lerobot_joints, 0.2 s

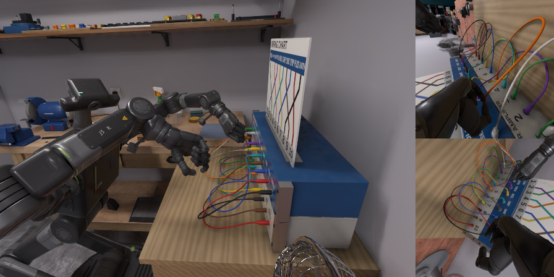R joints 150 46 -102 113 81 -78 -15, 541 -217 196, 56 -61 -56, 54 78 -31, 12, tips 18 27 106, 17 66 108, 6 44 74, -10 40 66, -21 39 60. L joints 127 40 -95 87 98 -46 -64, 683 130 142, 81 8 -58, 2 99 16, 1, tips 17 -35 106, 18 -57 108, 7 -46 63, -10 -43 56, -22 -42 51. Torso joints 136. Base. Camera 612 -694 513, -9 91 -41, 100 8 -4
{"right_j1.pos": 150.3, "right_j2.pos": 46.4, "right_j3.pos": -101.7, "right_j4.pos": 112.6, "right_j5.pos": 80.9, "right_j6.pos": -78.3, "right_j7.pos": -15.0, "right_grip.pos": 13, "right_thumb_x.pos": 17.7, "right_thumb_y.pos": 27.5, "right_thumb_z.pos": 106.4, "right_index_x.pos": 17.4, "right_index_y.pos": 66.1, "right_index_z.pos": 107.7, "right_middle_x.pos": 6.2, "right_middle_y.pos": 43.6, "right_middle_z.pos": 74.2, "right_ring_x.pos": -10.0, "right_ring_y.pos": 40.2, "right_ring_z.pos": 66.3, "right_little_x.pos": -21.5, "right_little_y.pos": 38.9, "right_little_z.pos": 59.9, "left_j1.pos": 127.0, "left_j2.pos": 40.5, "left_j3.pos": -94.9, "left_j4.pos": 87.0, "left_j5.pos": 98.5, "left_j6.pos": -45.6, "left_j7.pos": -63.9, "left_grip.pos": 2, "left_thumb_x.pos": 17.1, "left_thumb_y.pos": -35.0, "left_thumb_z.pos": 105.8, "left_index_x.pos": 18.4, "left_index_y.pos": -57.4, "left_index_z.pos": 107.8, "left_middle_x.pos": 6.6, "left_middle_y.pos": -45.6, "left_middle_z.pos": 62.7, "left_ring_x.pos": -10.0, "left_ring_y.pos": -43.4, "left_ring_z.pos": 55.5, "left_little_x.pos": -21.9, "left_little_y.pos": -41.9, "left_little_z.pos": 50.7, "t1.pos": 136.2, "forward.pos": 0.0, "left.pos": 0.0, "turn_left.pos": 0.0}

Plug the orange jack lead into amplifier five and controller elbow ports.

{"right_j1.pos": 150.3, "right_j2.pos": 46.4, "right_j3.pos": -101.7, "right_j4.pos": 112.6, "right_j5.pos": 80.9, "right_j6.pos": -78.3, "right_j7.pos": -15.1, "right_grip.pos": 13, "right_thumb_x.pos": 17.6, "right_thumb_y.pos": 27.2, "right_thumb_z.pos": 107.0, "right_index_x.pos": 17.4, "right_index_y.pos": 66.6, "right_index_z.pos": 107.7, "right_middle_x.pos": 6.1, "right_middle_y.pos": 43.7, "right_middle_z.pos": 74.4, "right_ring_x.pos": -10.2, "right_ring_y.pos": 40.4, "right_ring_z.pos": 65.5, "right_little_x.pos": -21.3, "right_little_y.pos": 38.8, "right_little_z.pos": 59.8, "left_j1.pos": 126.5, "left_j2.pos": 39.5, "left_j3.pos": -94.4, "left_j4.pos": 84.7, "left_j5.pos": 100.0, "left_j6.pos": -46.7, "left_j7.pos": -65.6, "left_grip.pos": 0, "left_thumb_x.pos": 17.1, "left_thumb_y.pos": -41.1, "left_thumb_z.pos": 102.9, "left_index_x.pos": 19.7, "left_index_y.pos": -50.4, "left_index_z.pos": 103.2, "left_middle_x.pos": 6.6, "left_middle_y.pos": -45.5, "left_middle_z.pos": 62.8, "left_ring_x.pos": -10.1, "left_ring_y.pos": -43.5, "left_ring_z.pos": 55.3, "left_little_x.pos": -22.2, "left_little_y.pos": -41.8, "left_little_z.pos": 51.2, "t1.pos": 136.2, "forward.pos": -0.1, "left.pos": 0.0, "turn_left.pos": 0.0}
